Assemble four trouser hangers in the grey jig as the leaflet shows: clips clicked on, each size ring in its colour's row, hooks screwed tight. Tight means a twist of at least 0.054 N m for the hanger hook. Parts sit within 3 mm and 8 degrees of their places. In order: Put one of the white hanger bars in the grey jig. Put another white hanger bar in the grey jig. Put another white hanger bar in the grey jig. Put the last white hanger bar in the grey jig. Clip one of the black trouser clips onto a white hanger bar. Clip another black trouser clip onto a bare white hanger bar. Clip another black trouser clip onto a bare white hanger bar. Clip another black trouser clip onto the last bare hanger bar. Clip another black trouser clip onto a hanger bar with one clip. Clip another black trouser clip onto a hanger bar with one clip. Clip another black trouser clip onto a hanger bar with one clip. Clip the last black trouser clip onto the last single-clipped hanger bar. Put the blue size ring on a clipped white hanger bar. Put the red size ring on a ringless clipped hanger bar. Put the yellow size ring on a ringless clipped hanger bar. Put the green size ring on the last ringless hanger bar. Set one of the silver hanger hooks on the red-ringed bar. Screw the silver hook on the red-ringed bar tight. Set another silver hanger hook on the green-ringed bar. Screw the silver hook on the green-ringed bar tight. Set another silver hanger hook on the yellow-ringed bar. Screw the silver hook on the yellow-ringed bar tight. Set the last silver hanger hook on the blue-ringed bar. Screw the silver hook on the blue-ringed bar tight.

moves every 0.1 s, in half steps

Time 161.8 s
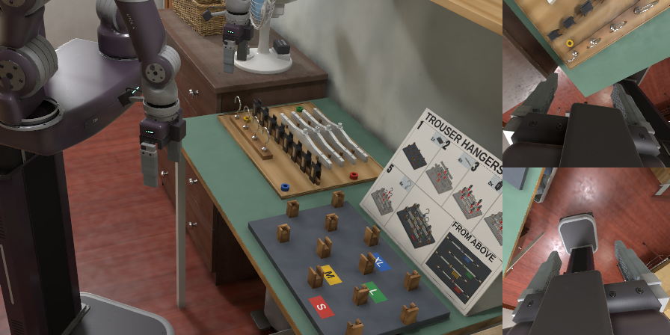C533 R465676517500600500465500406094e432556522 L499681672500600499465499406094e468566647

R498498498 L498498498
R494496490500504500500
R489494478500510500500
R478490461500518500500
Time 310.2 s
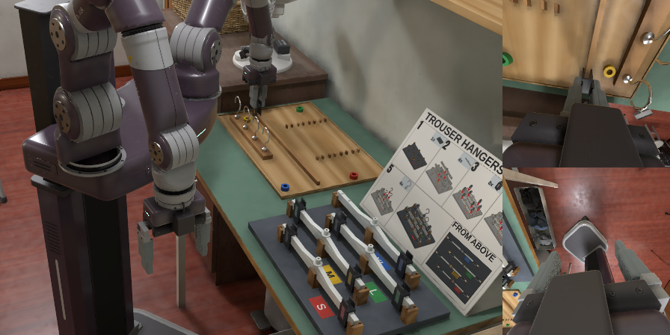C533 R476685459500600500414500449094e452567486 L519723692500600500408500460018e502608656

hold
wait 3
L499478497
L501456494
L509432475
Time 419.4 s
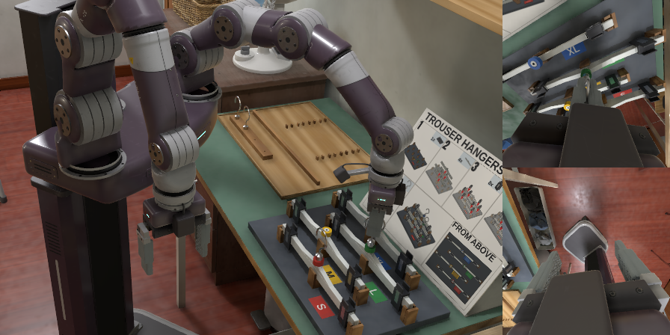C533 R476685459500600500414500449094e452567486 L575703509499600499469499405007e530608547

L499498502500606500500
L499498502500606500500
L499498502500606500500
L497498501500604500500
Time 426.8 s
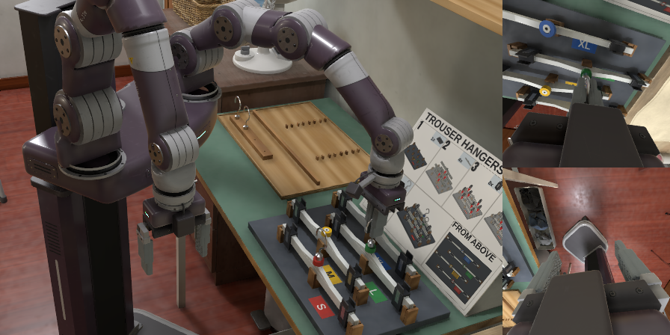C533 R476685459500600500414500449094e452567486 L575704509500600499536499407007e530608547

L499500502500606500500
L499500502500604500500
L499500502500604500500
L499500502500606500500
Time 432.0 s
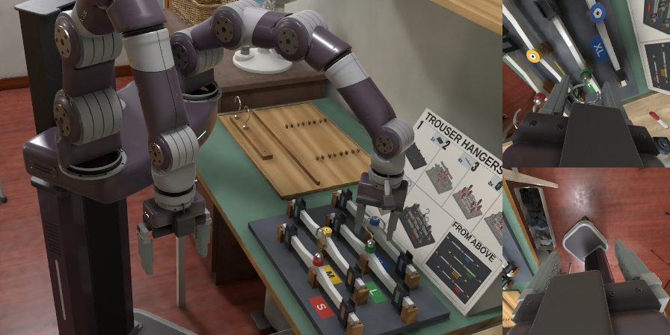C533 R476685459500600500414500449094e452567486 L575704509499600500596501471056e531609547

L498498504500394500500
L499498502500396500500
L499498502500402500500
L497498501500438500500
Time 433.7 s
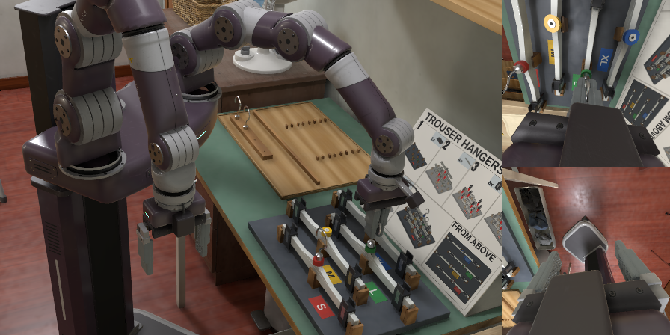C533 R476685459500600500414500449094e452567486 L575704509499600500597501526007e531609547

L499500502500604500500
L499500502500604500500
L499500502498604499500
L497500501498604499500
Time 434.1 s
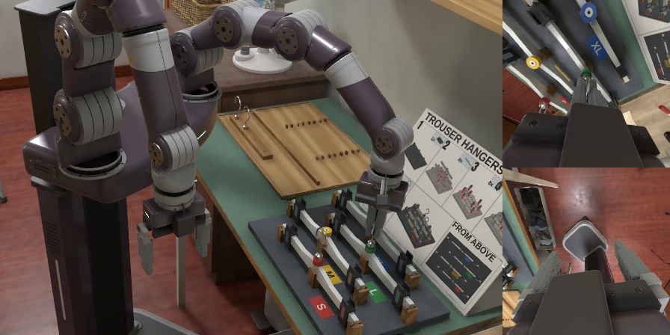C533 R476685459500600500414500449094e452567486 L575704509500600499587500451007e531609547

L497500501500606500500
L497500503500606500500
L498500504500604500500
L499500502500604500500
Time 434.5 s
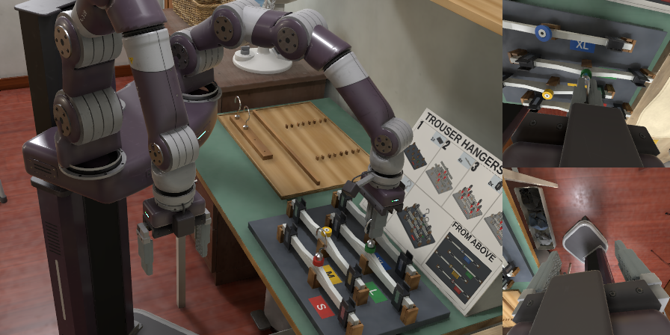C533 R476685459500600500414500449094e452567486 L575704509500600499527499404007e530609547

L499500502500604500500
L499500502500604500500
L499500502500606500500
L499500502500606500500
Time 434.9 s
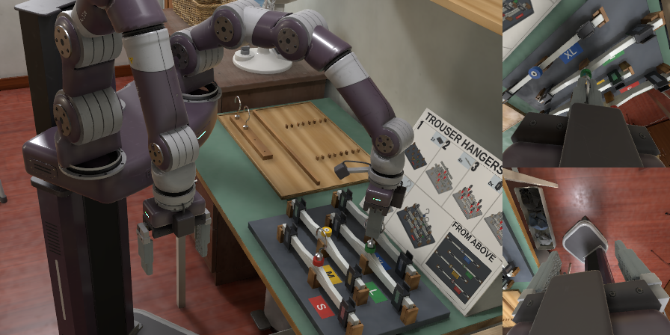C533 R476685459500600500414500449094e452567486 L575704509499600499452498413007e531609547

L499500502501602498500
L499500502501584498500
L499500502500564500500
L499500502500544500500
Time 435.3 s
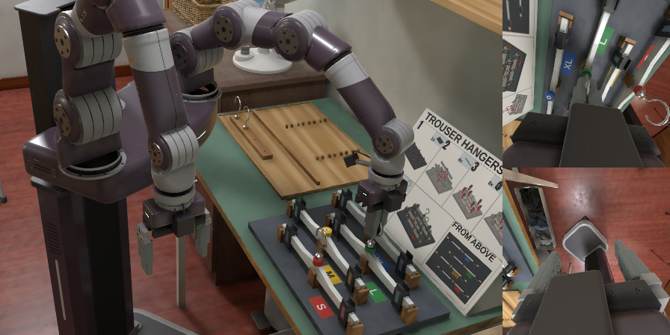C533 R476685459500600500414500449094e452567486 L575704509499600499412498452007e531609547

L499498502500530500500
L499498502500520500500
L499498502500512500500
hold
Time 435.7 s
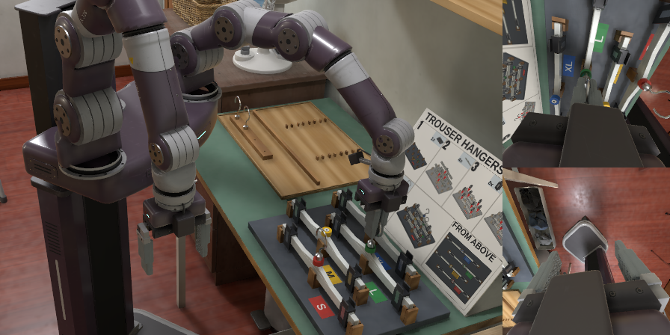C533 R476685459500600500414500449094e452567486 L575704509499600499407499463007e531609547

hold
L497498501500504500521
hold
hold
hold
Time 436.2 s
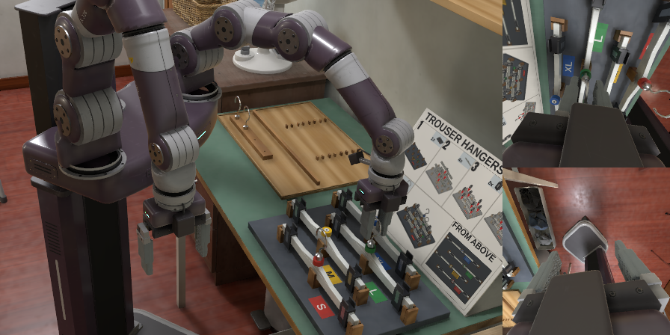C533 R476685459500600500414500449094e452567486 L575704509499600499407499464028e531609547

L499496502
L498480504
L498460504
L499446502
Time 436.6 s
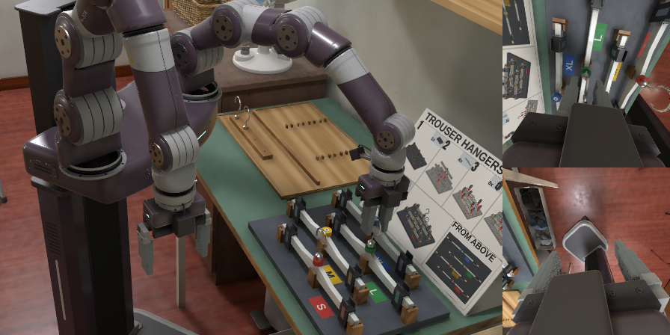C533 R476685459500600500414500449094e452567486 L575700509499600499407499464028e530606548

L498438505
Re500500500 L490426522e485438518
Re499502502 L481422542e480420530
L469440569
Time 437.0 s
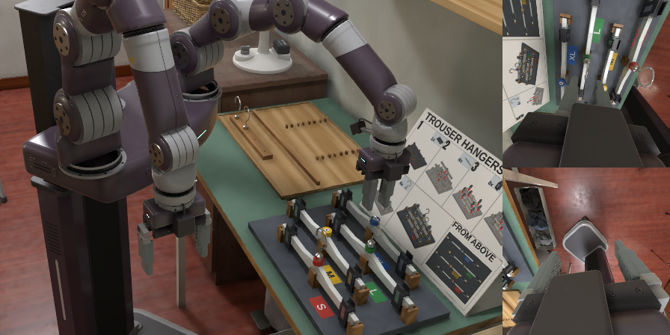C533 R476685459500600500414500449094e452567486 L573685513499600499407499464028e527594552

L461466590
L456488601
L456502603
L456510603
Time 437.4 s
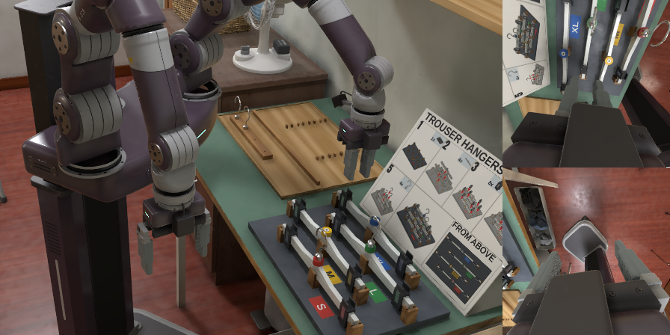C533 R476685459500600500414500449094e452567486 L566681530499600499407499464028e520581564

L456514603502498501500
L453516604
L453516604
L454516602
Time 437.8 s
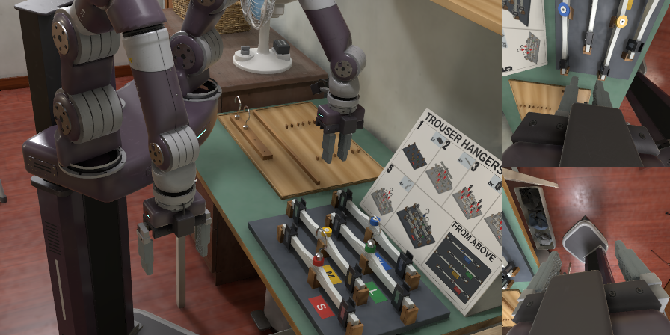C533 R476685459500600500414500449094e452567486 L557684551500600498407499463028e515574574

L456516603
L455518605
L453518604
L454516602502498501500
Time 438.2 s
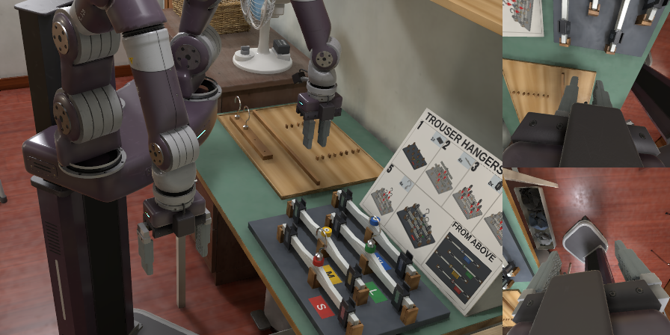C533 R476685459500600500414500449094e452567486 L547689576499600498407499463028e512572585

L454516602
L453516604
L453516604
L454516602
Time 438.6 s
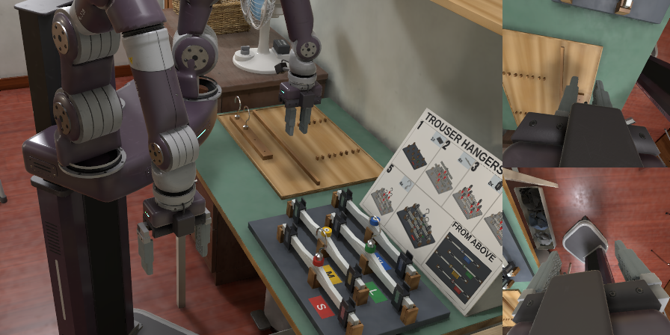C533 R476685459500600500414500449094e452567486 L538692597499600498407499462028e509571596

L456516603
L453516604504498500500
L453516604
L453516604
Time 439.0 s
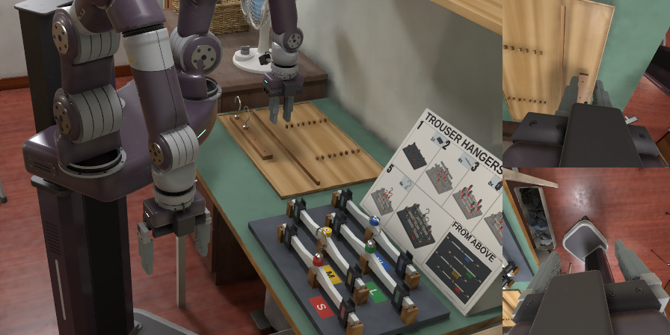C533 R476685459500600500414500449094e452567486 L529695619500600498408500462028e507573609

L453516604
L454516602
L454516602504498502500
L453516604
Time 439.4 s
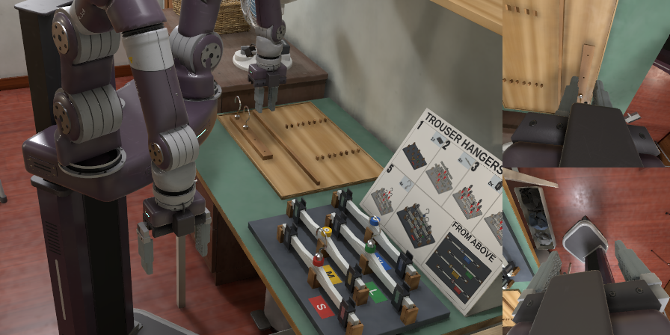C533 R476685459500600500414500449094e452567486 L520699640501600498408500461028e503576623

L452518601
L454520598
L460522589
L472524562
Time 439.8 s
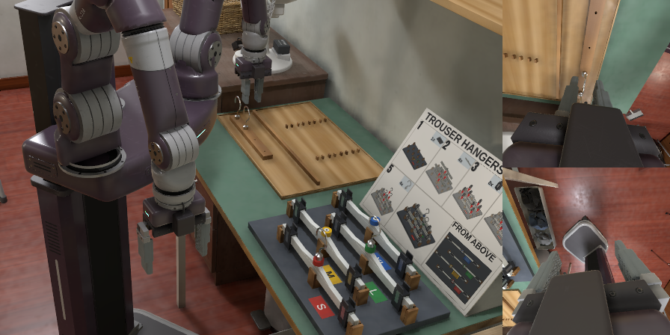C533 R476685459500600500414500449094e452567486 L512703661501600498408500461028e498582637

L483524534
L492516514
hold
hold
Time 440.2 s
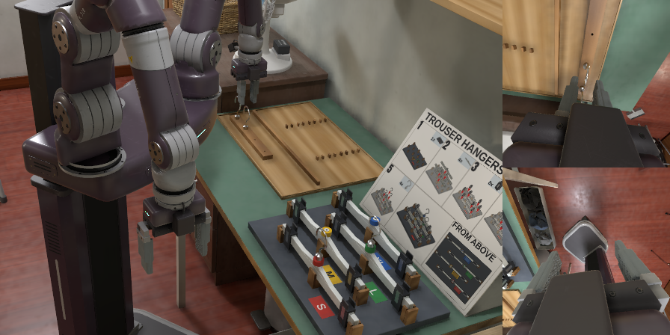C533 R476685459500600500414500449094e452567486 L510707665500600499408500461028e497585641

L499498497500498500500
hold
L500500500500500500500
L500502500
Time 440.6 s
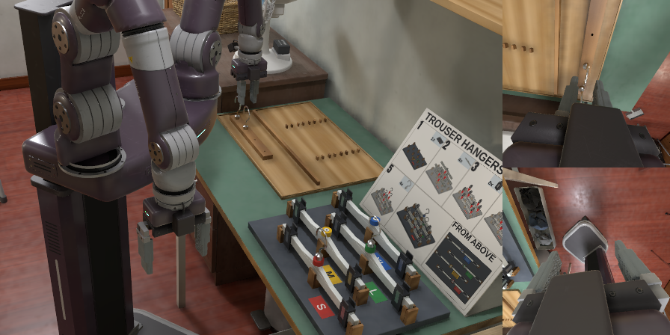C533 R476685459500600500414500449094e452567486 L510707665500600499408500460028e497585641

L500514500
L500528500
L500542500
L500550500
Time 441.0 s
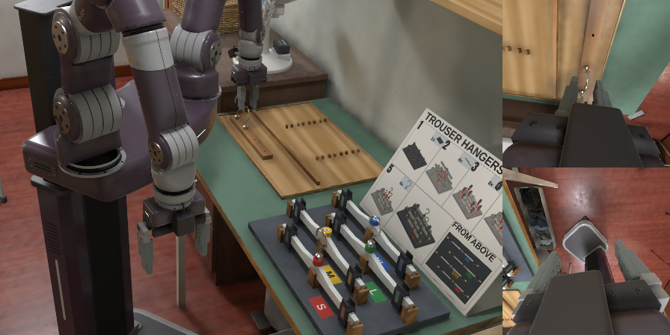C533 R476685459500600500414500449094e452567486 L510713665500600499408499461028e499590644

L499546497
L498536499
L498520499
L498508499
